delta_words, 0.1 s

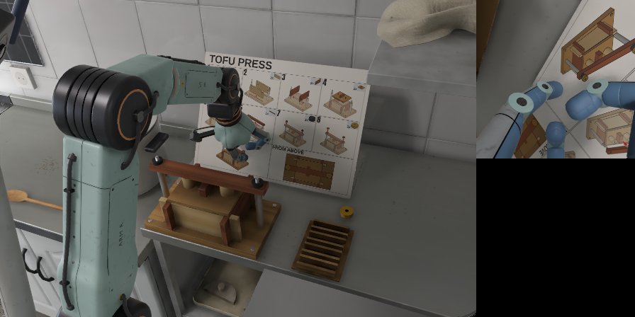R -46 696 875, 14 96 26, 37 -29 88, 10, tips 0 0 147, 17 10 108, -16 10 109. Base. Camera 774, -5 63 78, 100 9 0

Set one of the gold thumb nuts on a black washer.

R left 47 down 4 away 18 tipnear 6 tipleft 4 open 1t500500500i500500500m500500500 B500500500
